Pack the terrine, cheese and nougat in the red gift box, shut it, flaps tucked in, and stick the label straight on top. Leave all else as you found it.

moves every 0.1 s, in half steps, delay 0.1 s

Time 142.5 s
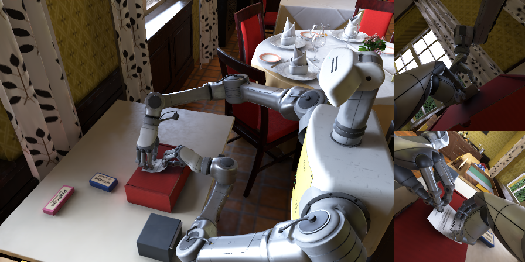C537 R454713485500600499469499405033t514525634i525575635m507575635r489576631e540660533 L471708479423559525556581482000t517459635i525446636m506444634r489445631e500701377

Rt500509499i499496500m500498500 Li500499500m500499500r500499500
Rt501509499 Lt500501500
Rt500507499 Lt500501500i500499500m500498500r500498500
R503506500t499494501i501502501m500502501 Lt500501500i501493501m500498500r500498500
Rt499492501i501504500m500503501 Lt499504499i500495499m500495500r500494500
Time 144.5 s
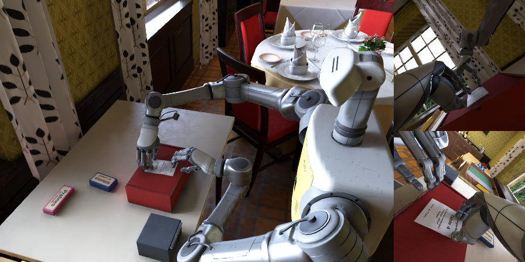C537 R454713485500600500469500405037t514523635i525575635m507577635r489576631e540660533 L483704469428565524562576480027t515471634i525428635m506428635r489427631e501703374

Rt500502500 L474478406493498480500e473504426
Rm500499500 L469476403494500481500e473500420
L472476403493500482500e480502419
Rt501503499 L472478403491500481500e493508422
L470478404493498480500e496504422
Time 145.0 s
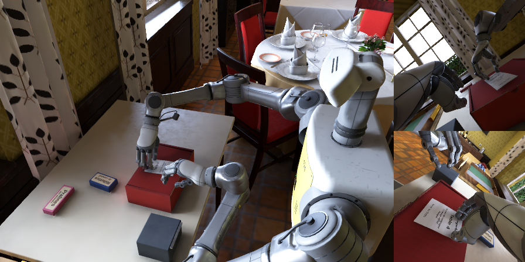C537 R454713485500600500469500405036t514523635i525575635m507576635r489576631e540660533 L477699444442579520575561475026t515471634i525428635m506428635r489427631e495704353

Rt501504499 L470476404494498481500e490494421
L478482426494500487500
L491490465
Rt500502500 L498496491
L500498500500498500500
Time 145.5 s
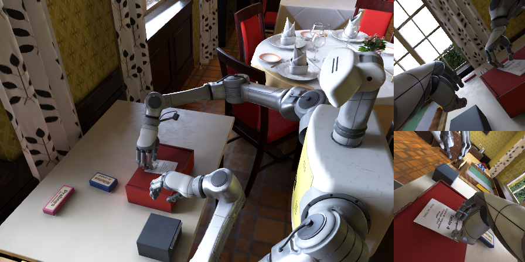C537 R454713484500600500469500405033t515526634i525575635m507576635r489576631e540660533 L472695426452586516582550472026t515471634i525428635m506428635r489427631e493704336

Rm499499501
R503506500502504499500 L502500499
R503506500500508500500
R503506500500512500500t500500501
R503506500502514499500m500499501
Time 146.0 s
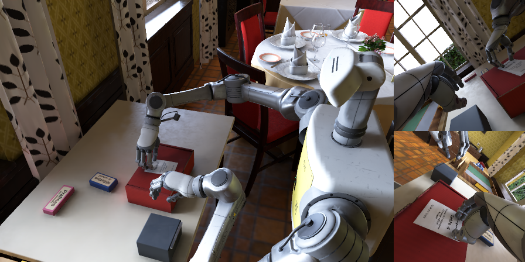C537 R454713484499600499465499406032t515527634i525575635m506576635r489576631e541660534 L472695426452586516582550473026t515471634i525428635m506428635r489427631e493704337

R502506499502512499500t500499501
hold
Rt500499500
Rt500499500
Rt500498500m500501501
R510508499e504512499 Lt499504500i500496500m500496500r500496500
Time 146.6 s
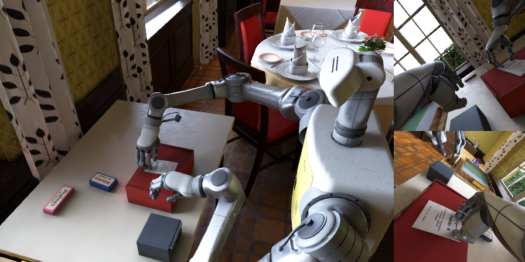C537 R454713484500600500459499409032t515527634i525575635m506574635r489576631e542659535 L472695426452586516582550473026t515471634i525428635m506428635r489427631e493704337

R524508495502498499500 Lt499507500i500493500m500492500r500493500
R536508490502494499500 Lt498510500i500490500m500490500r500490500
R538508489m500502501 Lt498511500i500489500m500489500r500489500
R536508487500494497500t500499500m501503501 Lt498511500i500489500m500489500r500489500
R536508487499494498500 Lt498511500i500489500m500489500r500489500
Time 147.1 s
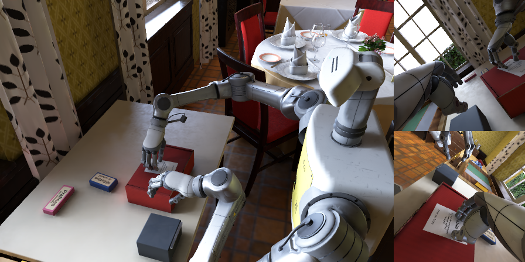C537 R460713483499600500462500407033t514526634i525575635m506574635r489576631e546660537 L472695426452586516582550473050t513482634i525416635m506416635r489415631e493704337

R536506487499494498500m501503501 Lt498511500i500489500m500489500r500489500
R539506487500494497500m500503501 Lt499509500i500491500m500491500r500491500
R538506486500494497500m500503501
R536506487499494498500
R528504489
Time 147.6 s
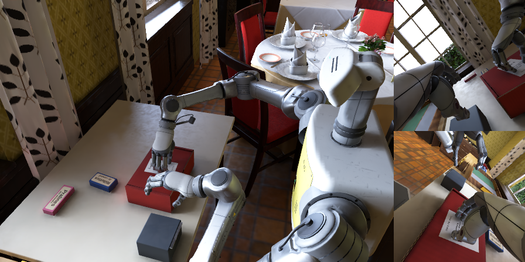C537 R470713479499600500467500405034t514525634i525575635m506575635r489576631e551659540 L472695426452586516582550473078t511496634i525402635m507402635r489401631e493704337

R516504494502498499500t500501500m501504501
hold
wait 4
Rm500502501 L502500499
hold
hold
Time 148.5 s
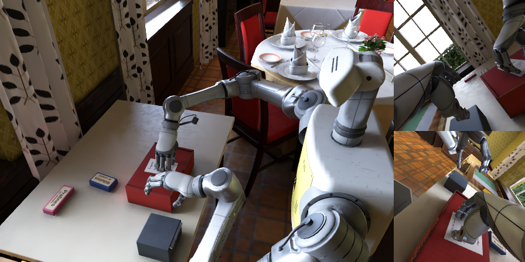C537 R472714479500600500469500405034t514526634i525575635m507576635r489576631e553659541 L472695426452586516582550473078t511496634i525402635m507402635r489401631e493704337

Rm500501501
hold
R503500497t500498499i500502500m500503501r500502500
R503480497t499494499i500506500m500507501r500506500
R505458503t499491499i500509500m500512501r500509500
R517448522500506500500t498490500i500510500m500511500r500511500
R532450546500512500500t498490500i500511500m500509499r500511500
R542456564500516500500t498489500i500511500m500508499r500511500
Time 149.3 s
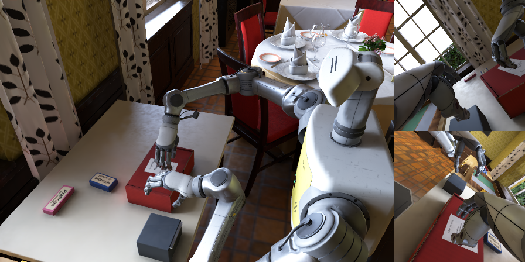C537 R474707481500600500467500406052t513517633i525584635m507587636r489585631e555655543 L472695426452587516582550473078t511496634i525402635m507402635r489401631e493704337

R546464574500518500500t498489500i500511500m500509499r500511500
R548468577499520498500m500507500
R548468577499520498500
R548466577502518499500
R550466576502518499500
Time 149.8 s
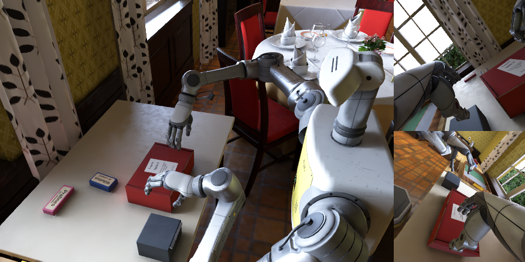C537 R486697502499600499451499413078t511504634i525598635m507599635r488599631e576644550 L472695426452586516582550473078t511496634i525402635m507402635r489401631e493704337

R550468576500520500500
R546470571500518500500
R528480545502510499500
L500500497
hold
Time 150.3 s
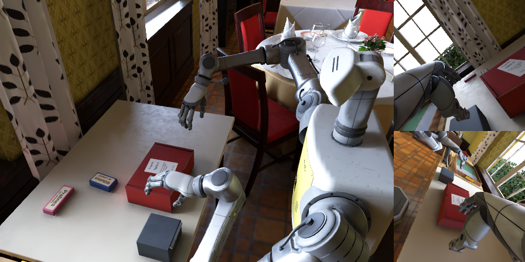C537 R497689520499600500438499421079t511504634i525598635m507599635r488599631e594631551 L472695426452586516582550473078t511496634i525402635m507402635r489401631e493704336

hold
R503498497500500500500
hold
hold
hold
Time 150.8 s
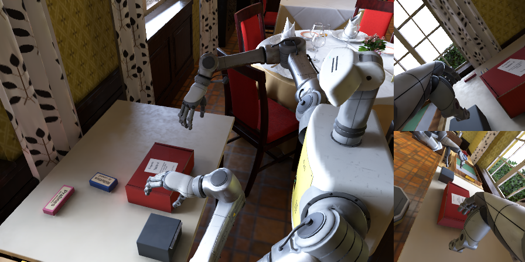C537 R497689521500600500438500421079t511504634i525598635m507599635r488599631e594631551 L472696426452586516582550473078t511496634i525402635m507402635r489401631e493704336

hold
hold
hold
hold
hold
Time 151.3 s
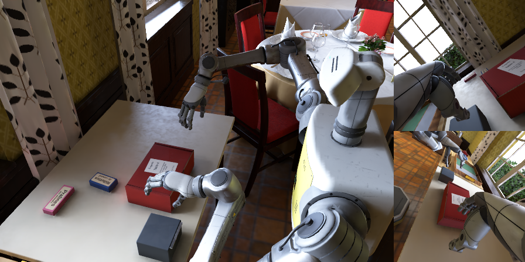C537 R497689521500600500438500421079t511504634i525598635m507599635r488599631e594631551 L472696426452586516582550473078t511496634i525402635m507402635r489401631e493704336

hold
hold
hold
hold
hold
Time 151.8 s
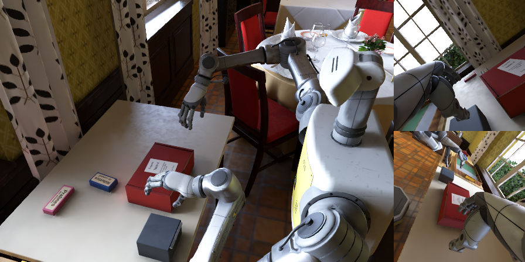C537 R497689521500600500438500421079t511504634i525598635m507599635r488599631e594631551 L472696426452586516582550473078t511496634i525402635m507402635r489401631e493704336

done
